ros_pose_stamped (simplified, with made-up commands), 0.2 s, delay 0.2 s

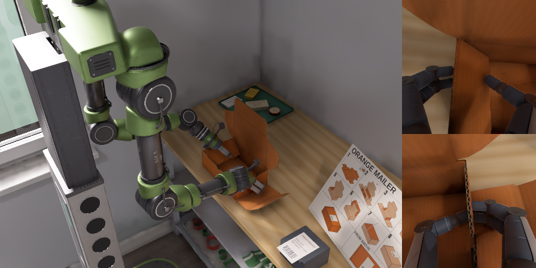R 525 -109 15, 65 3 -76, 2 -100 -2, 0, tips 0 -3 124, 12 11 131, -12 11 132. L 518 104 44, 62 -5 -79, -2 -100 4, 49, tips 0 34 130, 12 -32 130, -12 -32 131. Base. Camera -287 -1188 1296, 37 70 -60, 86 -51 -6
right_pose: {position: {x: 0.5253, y: -0.1092, z: 0.0151}, orientation: {x: -0.938, y: -0.004, z: -0.346, w: 0.013}}
right_gripper: {position: 0.0000}
right_thumb: {thumb_x: 0.0000, thumb_y: -0.0029, thumb_z: 0.1238}
right_index: {index_x: 0.0115, index_y: 0.0110, index_z: 0.1312}
right_middle: {middle_x: -0.0115, middle_y: 0.0113, middle_z: 0.1317}
left_pose: {position: {x: 0.5179, y: 0.1036, z: 0.0445}, orientation: {x: 0.945, y: -0.005, z: 0.326, w: 0.023}}
left_gripper: {position: 0.0489}
left_thumb: {thumb_x: 0.0000, thumb_y: 0.0344, thumb_z: 0.1297}
left_index: {index_x: 0.0115, index_y: -0.0317, index_z: 0.1303}
left_middle: {middle_x: -0.0115, middle_y: -0.0316, middle_z: 0.1307}
base: {forward: 0.0000, left: 0.0000, turn_left: 0.000}

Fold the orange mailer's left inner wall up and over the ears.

right_pose: {position: {x: 0.5229, y: -0.1071, z: 0.0032}, orientation: {x: -0.929, y: -0.007, z: -0.368, w: 0.022}}
right_thumb: {thumb_x: 0.0000, thumb_y: 0.0082, thumb_z: 0.1169}
right_index: {index_x: 0.0115, index_y: -0.0060, index_z: 0.1217}
right_middle: {middle_x: -0.0115, middle_y: -0.0069, middle_z: 0.1202}
left_pose: {position: {x: 0.5194, y: 0.1054, z: 0.0418}, orientation: {x: 0.945, y: -0.003, z: 0.326, w: 0.020}}
left_gripper: {position: 0.0394}
left_thumb: {thumb_x: 0.0000, thumb_y: 0.0324, thumb_z: 0.1297}
left_index: {index_x: 0.0115, index_y: -0.0217, index_z: 0.1303}
left_middle: {middle_x: -0.0115, middle_y: -0.0211, middle_z: 0.1307}
base: {forward: 0.0001, left: 0.0001, turn_left: 0.000}
